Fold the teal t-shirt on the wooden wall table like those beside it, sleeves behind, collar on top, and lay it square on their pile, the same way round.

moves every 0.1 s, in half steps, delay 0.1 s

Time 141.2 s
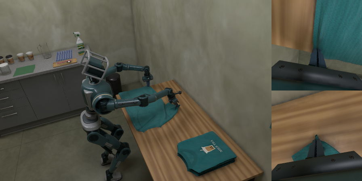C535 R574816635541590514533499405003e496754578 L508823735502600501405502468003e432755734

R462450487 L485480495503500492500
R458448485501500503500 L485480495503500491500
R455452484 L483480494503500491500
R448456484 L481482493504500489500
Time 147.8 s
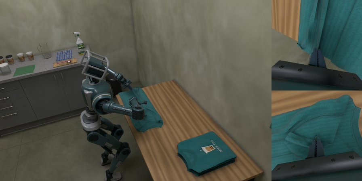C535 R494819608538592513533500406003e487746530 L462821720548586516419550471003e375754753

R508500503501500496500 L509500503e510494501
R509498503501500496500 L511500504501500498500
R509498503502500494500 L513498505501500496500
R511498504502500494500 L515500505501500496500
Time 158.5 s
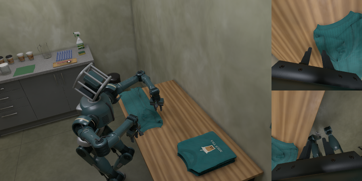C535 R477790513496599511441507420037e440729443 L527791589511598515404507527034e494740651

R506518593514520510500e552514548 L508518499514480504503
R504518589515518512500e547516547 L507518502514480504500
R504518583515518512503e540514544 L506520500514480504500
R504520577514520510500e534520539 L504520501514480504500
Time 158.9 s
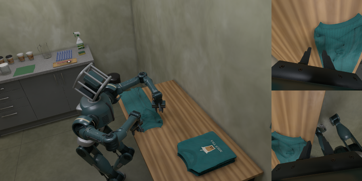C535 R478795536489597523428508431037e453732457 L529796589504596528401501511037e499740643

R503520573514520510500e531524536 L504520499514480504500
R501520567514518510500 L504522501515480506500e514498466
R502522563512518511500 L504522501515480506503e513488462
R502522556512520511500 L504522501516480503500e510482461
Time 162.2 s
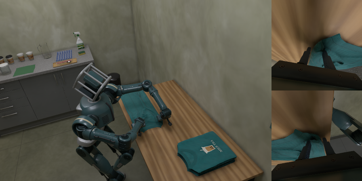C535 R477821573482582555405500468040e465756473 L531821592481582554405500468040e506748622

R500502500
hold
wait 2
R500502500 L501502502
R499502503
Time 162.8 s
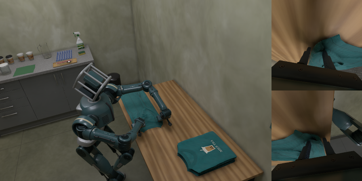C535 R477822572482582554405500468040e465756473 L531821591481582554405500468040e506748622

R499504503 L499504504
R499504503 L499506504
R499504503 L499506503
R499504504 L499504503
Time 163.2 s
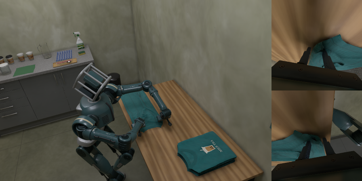C535 R477822573482582554405500468040e465757474 L531822592481582554405500468040e506748622

R499506504 L499504503
L499504504
R499504503 L499504504
R498506501498500501493 L499504503498500501493
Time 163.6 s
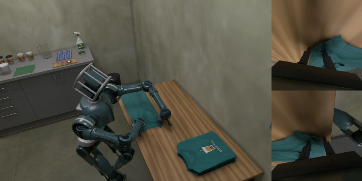C535 R477823574482582555405500468040e465757474 L531823592481582554405500468040e505749623

R500504500
hold
R498506501
L501504502
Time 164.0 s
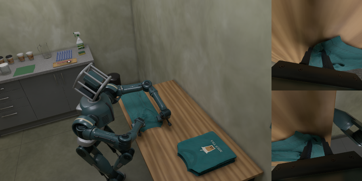C535 R477823574482582554405501468034e465757475 L530823593481582554405499468033e505749623

hold
L501504504
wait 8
L501506502
hold
hold
R498506501
hold
L501504502
hold
hold
hold
L501506504
hold
L501504502
hold
hold
hold
L501506504
hold
L501504502
hold
hold
L501506504
hold
hold
L501504502
hold
hold
L501506504
hold
L501504502
hold
L501506502
hold
hold
hold
hold
R498508501499500503490 L501504502501500497490
R498506501499500503490 L501504502501500497490
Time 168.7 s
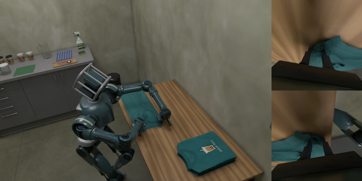C535 R477823574482582554405501468034e465757475 L530823593481582554405499468033e505749624

R498506501499500503490
L503506503
R496506499498498501493 L503506503500500500493
hold
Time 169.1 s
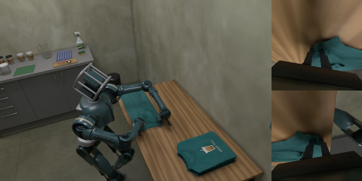C535 R477823574482582555405500468024e465757475 L530823593481582554405500468024e505749623

R496508501499500503493 L503504501500500500492
R498508501501500502500
R497506499501500502494 L501506502499500498494
R496506499498498501494 L501506502499500498494
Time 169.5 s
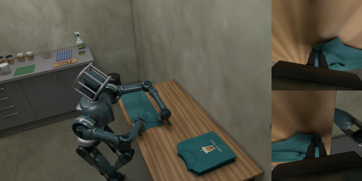C535 R477823574482582555405501468012e465757475 L530823593481582554405499468012e505749623

hold
hold
R498508501499500503500
R498508501499500503490 L503504501500500500490
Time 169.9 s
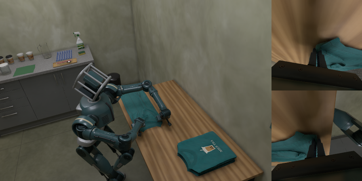C535 R477823574482582554405501468006e465757475 L530823593481582554405500468006e505749624

R497506499
L501506502
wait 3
R498506501498500501500 L502502499499500498500
R501504502496500499500 L501500497497500497500
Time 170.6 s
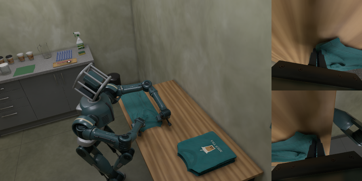C535 R477823574482582555405500468005e465757475 L530823593481582554405500468005e505749624

R500500500491500499500 L501496496495500497500
R501496497489500497500 L501492496491500497500
R503490495488498496500 L502486493488500496500
R502482493485498494500 L504482492485500494500
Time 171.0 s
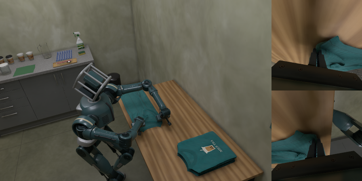C535 R477822574483585550405500468005e466754477 L530822592483584551405500468005e505748625

R503476491481500494500 L504478492481498494500
R504474488479500494500 L503476491478498492500
R506470485477498493500 L504470488476498491500
R506466481474496492500 L505466484473498490500
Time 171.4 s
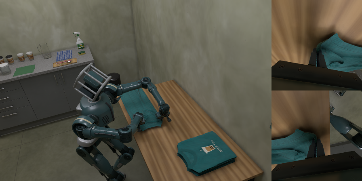C535 R478818572486591539405500468005e467745481 L531818591487591539406500467005e503745632

R506462479472496491500 L505464484472498491500
R508462478472496491500 L507462483473498490500
R509462476473496490500 L507462483473496490500
R508460474473496490500 L506462481473496490500
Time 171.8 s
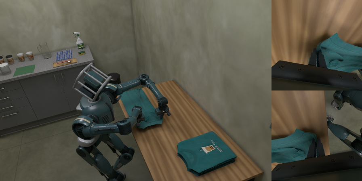C535 R479810568492598519406500465005e467734487 L532810587493598520406501466005e500742641

R508458474473496490500 L506460481473496490500
R510458473472496491500 L506458481473496490500
R511458471472496491500 L508458478472496491500
R513456468473494488500 L509456476471494489500
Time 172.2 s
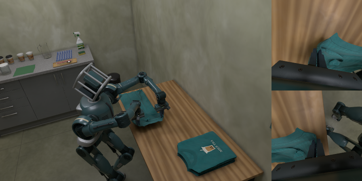C535 R481801562500600499407499463005e465723492 L533801583501600500407500463005e495741649

R513454464473494488500 L508454474472494486500
R514452460470492487500 L508452472472492486500
R515450457470492487500e477454518 L509452472470492487500
R515450455470490487500e475454513 L509450472470492487500
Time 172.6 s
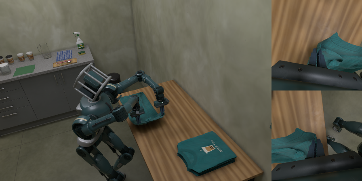C535 R484792554510597479409500458005e461714496 L535791577510597479409501459004e492741655

R516448453470490487500e475458506 L509448470472490486500
R517448450472490486500e473462503 L508446468472490486500
R517446450474490485500 L508446468474490485500
R518446452474490485500 L507446470475488487500e489488510
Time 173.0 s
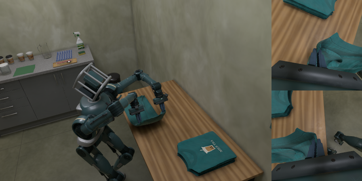C535 R488779543523588458413500451005e454703498 L537779570523588458412500452004e488740659

R518444454477490487500 L508446472477488487500e491490509
R518444454479490488500 L506444473478490486500e494494506
R517442456481488487500 L506444475481490487500e498494501
R516442459481488487500 L504442475483488487500e497486499
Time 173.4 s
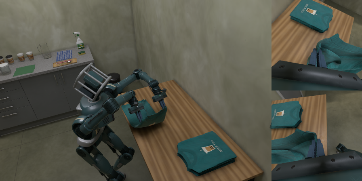C535 R492768534534578447416500445005e450698496 L538768564534578447416500446004e487739661

R516440459484490489500 L505440477484488489500
R516440459484490489500 L503440478484488489500
R516438461485488488500 L503440478485488488500
R516438461486488490500 L501438478485488488500
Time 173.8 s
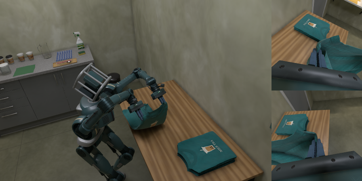C535 R495755525545567441421499439005e443692492 L539755559545567442421500439004e486736660

R516436461488488489500 L500434481488488489500
R517436463488488489500 L500434481488488489500
R515438468491488491500 L500438481491488491500
R513444470491490492500e466484473 L499446485491488492500
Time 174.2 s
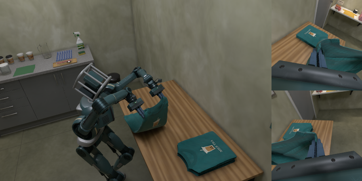C535 R499742517556558440427500432005e436688485 L539741555556557440427500432004e488732657

R512452473493490492500 L500452487494490494500
R509458478494492494500 L499460492496492495500
R509466482496494495500 L499466492496494495500
R506474487497496497500 L500474494497494497500
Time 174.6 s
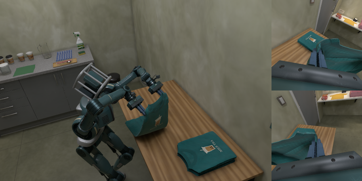C535 R501731511563552442432499427005e430686480 L539731552562552442432500427004e489728654

R504482492497496499500 L501482496497496499500e498486494
R503490495 L499490498
R501496497 L500496500499498498500
hold
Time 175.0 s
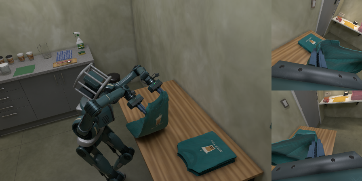C535 R503727509565550442434499425005e428686477 L539727551565550442434500425004e489725653

L500500500
hold
hold
hold
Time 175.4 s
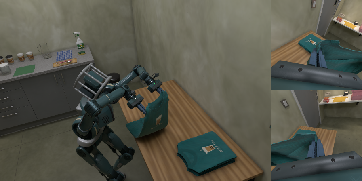C535 R503727509565550442434499425005e428686477 L539726551566549443434500425004e489725652

hold
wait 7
R500494500502498499500 L502496499501500502500
R499490498 L503492501
R501484497501498497500 L502486499500498500500
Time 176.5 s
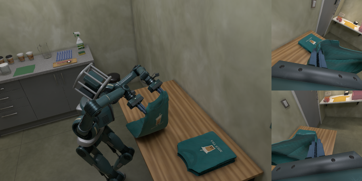C535 R503726509565550443434500424005e428686477 L539726551565550443434500425004e489725652

R503480497499498498500 L502480499
R505472496497498499500 L502472499497496499500
R506466494497496497500 L502464499497496499500
R508456493499496496500 L502456499497494497500
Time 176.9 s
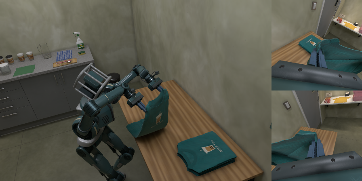C535 R504720508567549444436500423005e426685476 L540720551566549444435500424004e489722650

R509450491499494496500 L502450499499494496500
R509442491497494497500 L502444499499494496500
R511438490497492497500 L502436499497492497500
R511434488497492497500 L499432498497492497500e493464479
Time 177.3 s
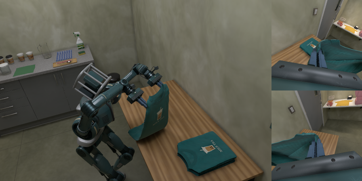C535 R506708506571546447440500420005e423685474 L540708550570547446439500421004e489717646

R510432486496492495500 L499432498497490497500
R511430488496492495500 L497432499496490495500
R511430488499492496500e485494501 L497430499496490495500
R511430488499490496500 L498430501499490496500
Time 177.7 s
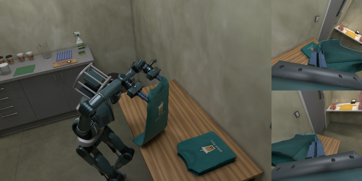C535 R508695504574544449444500417005e421684473 L539695550574544449444500417004e488711643

R509430489499490496500 L496430499499490496500
R509430489499490496500 L495430497499490496500
R509430489497490497500 L496430499499490496500
R509432489497490497500 L496430499497490497500
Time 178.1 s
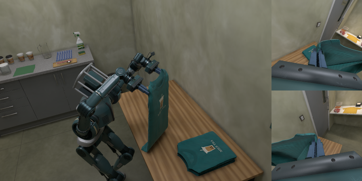C535 R510680501579542455450500413005e419683474 L538680550579542454449500414004e485704636

R507432489499490496500 L493430498497490497500
R506432487499490496500 L489432497499490498500
R504430486499490496500 L484432497499488498500
R499432485499490496500 L482432497499488496500
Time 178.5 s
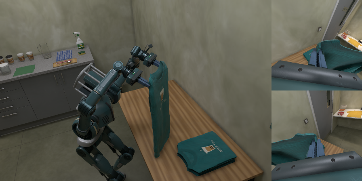C535 R512665499583540460457500410005e420682476 L536665549582540459456500410004e481696627

R497436486499490496500 L482434497499490496500
R498442488499490496500 L484442495499490498500
R499448490499492498500 L484448495499490498500
R497456491499494498500 L486456496499492498500
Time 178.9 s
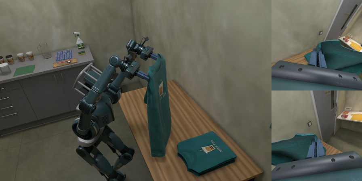C535 R511650496586538467464501407005e421681480 L532650548586538466463500407004e473687615

R497462492499494498500 L487462498499492498500
R498470494499494498500 L489470499
R499478496 L493476498500496500500
R499484496500498500500 L496484499500496500500
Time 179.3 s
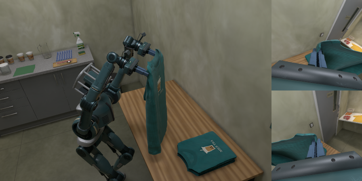C535 R511644495588537470468500405005e422681483 L530644548587538469467500406004e469684609

R499490498 L498490501
R499494498
L500498500
hold
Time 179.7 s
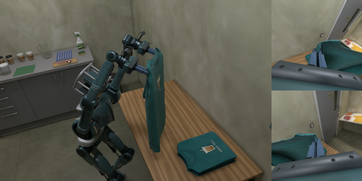C535 R511642494588538471468500405005e423681486 L529642548588538470468500405004e467683606

hold
hold
hold
hold
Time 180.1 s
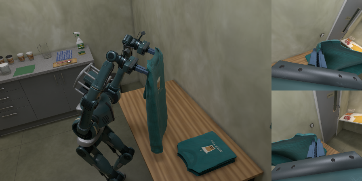C535 R511642494588538471468500405005e423681486 L529642547588538470468500405004e467683606

hold
hold
hold
R500500500
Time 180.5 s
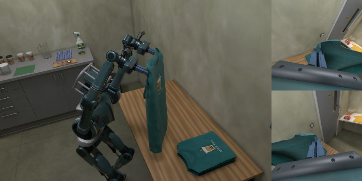C535 R511642494588538471468500405005e423681486 L529642547588538470468500405004e467683606

hold
hold
hold
hold
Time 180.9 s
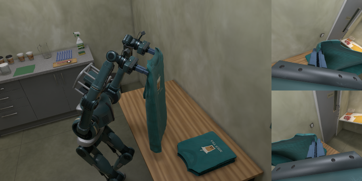C535 R511642494588538471468500405005e423681486 L529642547588538470468500405004e467683606

hold
hold
hold
hold
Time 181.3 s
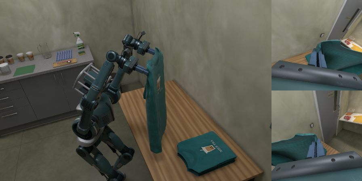C535 R511642494588538471468500405005e423681486 L529642547588538470468500405004e467683606

B500499501
B501497503
B503494505
B505491507
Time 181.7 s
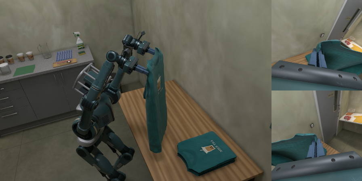C535 R511642494588538471469500405005e423681486 L529642547588538471468500405004e467683605

B506488509
B507485512
B508483514
B509480516
